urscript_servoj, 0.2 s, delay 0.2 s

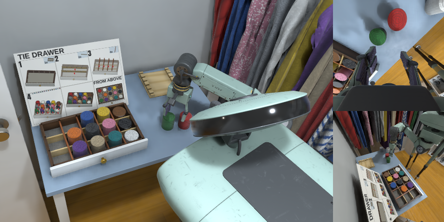R joints 98 106 -66 122 -63 101 -84, 532 -192 131, 0 1 -100, -91 -41 -1, 62. Torso joints 581. Base. Camera -74 469 1056, 49 -50 -72, -61 -78 12
servoj([1.7033, 1.8489, -1.1442, 2.1262, -1.1002, 1.7587, -1.4609])
rq_move(122)
set_torso([0.581])
set_base([0.000, 0.000, 0.0000])

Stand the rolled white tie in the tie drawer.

servoj([1.9330, 1.8591, -1.1868, 2.0428, -1.1319, 1.7617, -1.7811])
